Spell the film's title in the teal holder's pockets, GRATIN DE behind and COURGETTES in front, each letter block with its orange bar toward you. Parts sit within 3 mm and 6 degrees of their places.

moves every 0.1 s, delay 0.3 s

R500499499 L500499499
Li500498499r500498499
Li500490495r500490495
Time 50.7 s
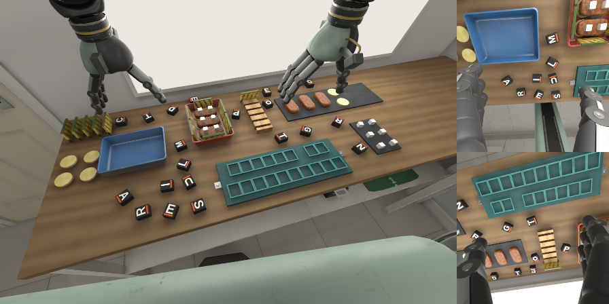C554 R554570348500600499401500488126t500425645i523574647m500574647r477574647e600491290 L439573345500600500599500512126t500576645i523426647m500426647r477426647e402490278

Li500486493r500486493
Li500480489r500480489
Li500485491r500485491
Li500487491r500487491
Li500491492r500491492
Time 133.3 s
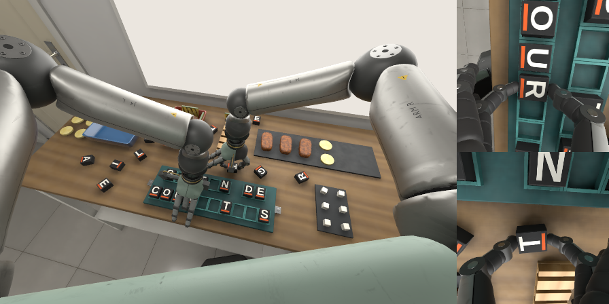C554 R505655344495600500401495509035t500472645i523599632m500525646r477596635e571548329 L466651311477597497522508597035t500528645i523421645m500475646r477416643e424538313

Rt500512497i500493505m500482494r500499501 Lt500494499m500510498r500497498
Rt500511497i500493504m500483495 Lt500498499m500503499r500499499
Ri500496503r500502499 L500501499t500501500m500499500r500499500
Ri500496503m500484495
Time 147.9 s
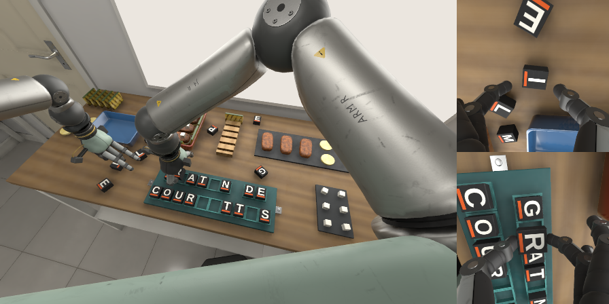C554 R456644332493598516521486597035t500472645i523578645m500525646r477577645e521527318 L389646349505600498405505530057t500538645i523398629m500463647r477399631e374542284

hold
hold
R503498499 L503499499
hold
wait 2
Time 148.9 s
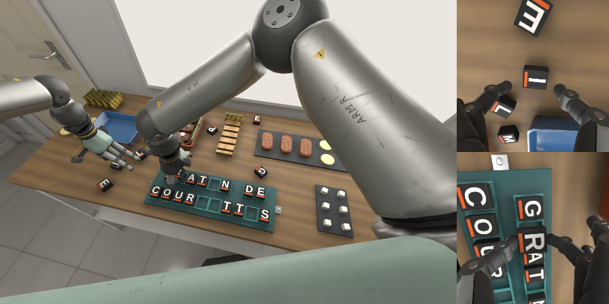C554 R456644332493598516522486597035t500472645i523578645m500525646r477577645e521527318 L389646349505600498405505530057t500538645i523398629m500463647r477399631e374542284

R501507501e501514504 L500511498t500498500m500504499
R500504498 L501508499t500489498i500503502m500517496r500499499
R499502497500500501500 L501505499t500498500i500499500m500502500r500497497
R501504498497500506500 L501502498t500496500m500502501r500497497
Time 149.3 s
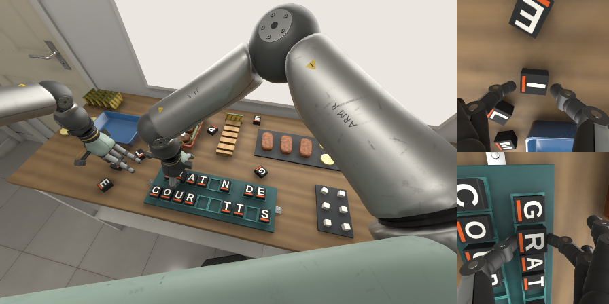C554 R457649333494598517520484597035t500472645i523578645m500525646r477577645e521533320 L389651349504600499405504530043t500532645i523398629m500471647r477400632e375544285

R505506501495500511500 L501501498t500493499i500501501m500510498r500498498
R505505501496500509500 Lt500485496i500506505m500525491r500501501
Lt500481494m500531487r500504503
Lt500483495i500506505m500525490r500506504
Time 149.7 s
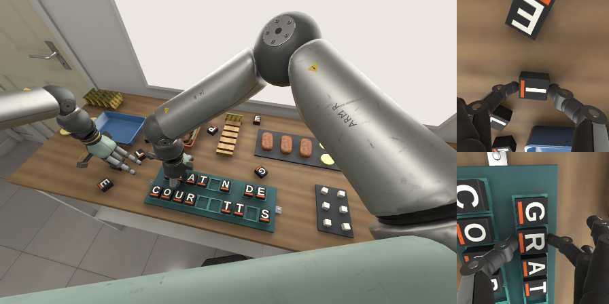C554 R457651333486598514521490597035t500472645i523578645m500525646r477577645e527535323 L389653349504600499405504530037t500529645i523397629m500474646r477401632e375545285

Li500506505m500523491r500506505
Lt500485496i500507505m500521493r500507504
Lt500487497i500507505m500519494r500507504
Rt500504499m500493499 L501496500t500488497i500507504m500517495r500507504
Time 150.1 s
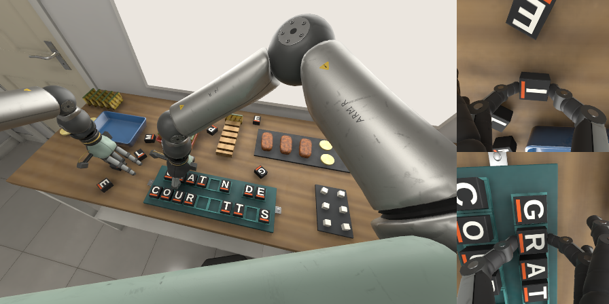C554 R457652333483598512521491597035t500472645i523578645m500525646r477577645e529536324 L389653349504600499405504530034t500528644i523405635m500477646r477407637e375545285

R501501499t500501500m500500501 L501491499i500507504m500516495r500507504
Rt500499500m500501500 L503482499500501500500t500489497i500507504r500507504
L506474498500502500500i500507504m500515495r500506503
Rt500498500m500500499 L511468497500505501500t500490498i500506503r500504502
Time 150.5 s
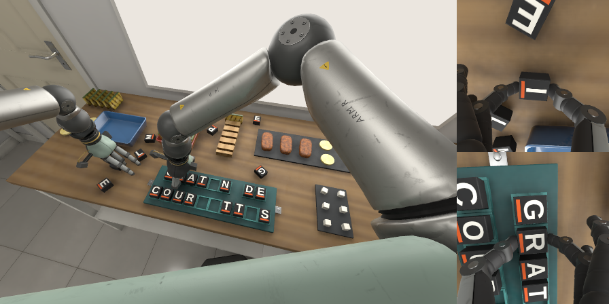C554 R457652333483598512521492597036t500472645i523578645m500526647r477577645e529536324 L389652349504600499405504530034t500528645i523413641m500476646r477415642e374545285

R501499500t500498500m500500499 L517466495500507501500m500514496r500503501
R501495500t500494500i500502499m500505500r500502499 L524467494500510501500
R501490499t500490500i500512494m500509500r500512494 L530472493499513501500i500502501e508482505
R502480500500502500500t500488500i500517491m500511500r500517491 L535480492499515502500
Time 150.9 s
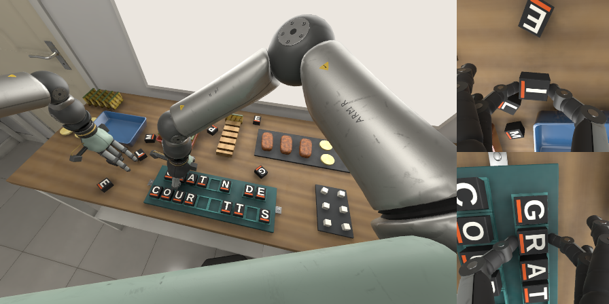C554 R457652333483598512521492597039t500470645i523578645m500527646r477577645e529536324 L393639348503600499407503536035t500529645i523420644m500476646r477421645e374538283

R504468502500504501500i500516490m500509500r500516490 L538488491499515502500t500491498m500513496
R510467508498511502500t500495500i500512491m500506500r500513491 L539495491499516502500
R519476516496522503500i500505496r500509493 L538498491499516501500
R527486525494534504500r500507494 L538500491498516501500
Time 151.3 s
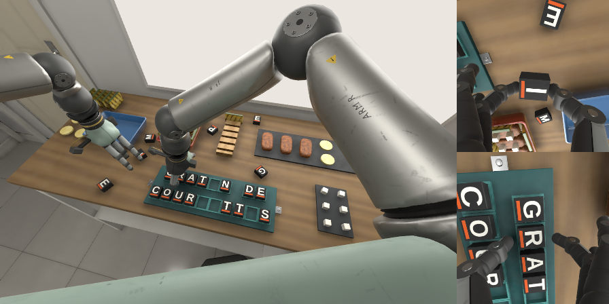C554 R457644333483598513524492597059t500460645i523594636m500537646r477592637e532530323 L407631345500600498416501555035t500529645i523422645m500476646r477422645e377532284

R533494532492542505500i500503497 L538500491498516501500t500492498m500512496
R536498536491546506500i500504496 L539499491498516501500e520494517
R538500537491548506500i500504496r500503497 L539499491498516501500e523493518
R538499535491548506500i500504496r500503498 L538498491499516501500
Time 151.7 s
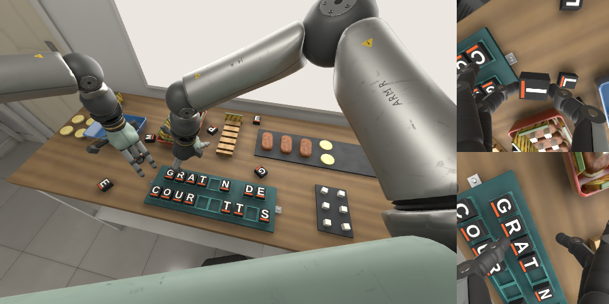C554 R468637343483598513565502576063t500459645i523598633m500540646r477600631e545530327 L423631341497600496432501573035t500529645i523422645m500476646r477422645e383531291

R537499534492547506500 L537499490499516501500t500491498m500514496
R536499535492547506500r500503497 L537499490498516501500t500490498
R536499536491547506500 L537499491498516500500
R537499535491547506500r500501499 L537499491498516500500
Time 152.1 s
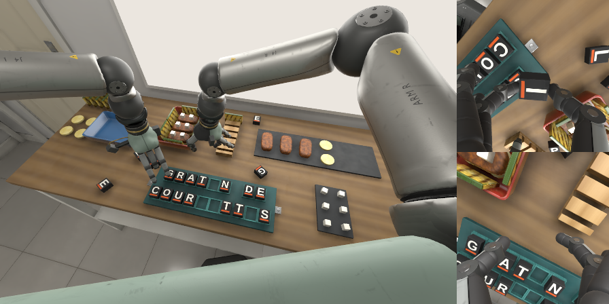C554 R483637359483598512598516513064t500459645i523602629m500540646r477601631e561536329 L438631337494600495452502588035t500529645i523422645m500476646r477422645e392528297

R537499535491547505500 L537499491497516501500t500491498
R537499535491547505500 L538499491497516501500e536496516
R537499536492548506500 L537499490498516500500
R536499535492548506500 L537501490498516500500t500492498m500513496
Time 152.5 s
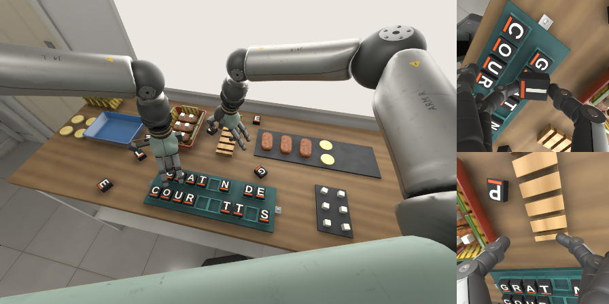C554 R499637374483598511580520444064t500459645i523602629m500540646r477603629e571543328 L454631334491599493474505597035t500528645i523422645m500476646r477422645e404527304

R536499534491547505500 L537504490497516500500
R536499535491547505500 L536509491497515500500
R536500536491548506500 L533515492498514500500
R534505533492545505500 L528517493498513500500
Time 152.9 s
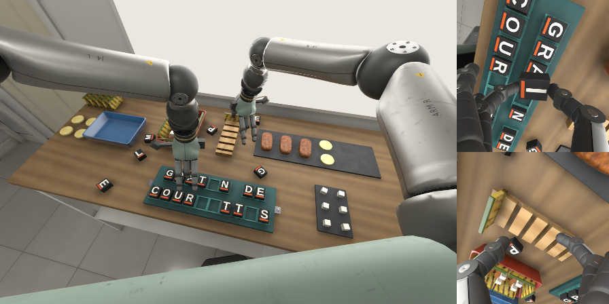C554 R515637390482598511521514403064t500459645i523602629m500540646r477603629e575548328 L470632330489599491498509600035t500528645i523422645m500476646r477422645e419527310

R530514528493540504500 L522517493498510500500
R525521524494534503500e460515503 L516515495499507500500
R518522517496526502500e455518503 L510513496499505500500
R512516512498517501500e455520499 L506509497500503500500
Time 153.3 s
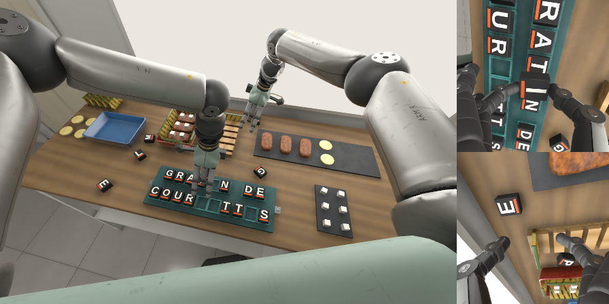C554 R530640404481598510455500411064t500459645i523602629m500540646r477603629e568554329 L483639327486599490517512598035t500528645i523422645m500476646r477422645e432532313

R506509504499508501500e470515498 L502504498
Re486507498
hold
hold
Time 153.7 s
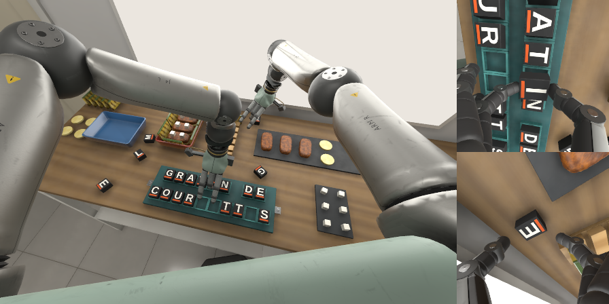C554 R536648411481598510432494427064t500459645i523602629m500540646r477603629e553560329 L487643326485598490522513597035t500528645i523422645m500476646r477422645e437534314

hold
hold
hold
L497499499
hold
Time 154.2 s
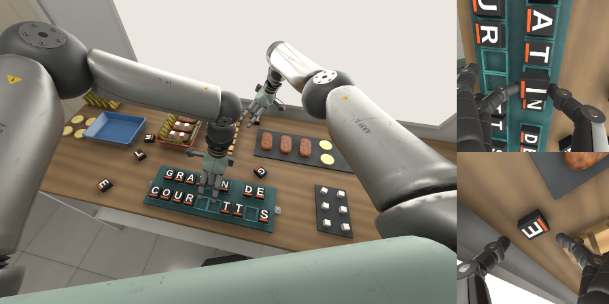C554 R536648411481598510432495427064t500459645i523602629m500540646r477603629e552560329 L486643326485598490522513597035t500528645i523422645m500476646r477422645e437535314

hold
hold
R499504494501499500500t500503500m500497500 L501506498500500501500
R498509493501497499500t500507500m500493500 L502512498
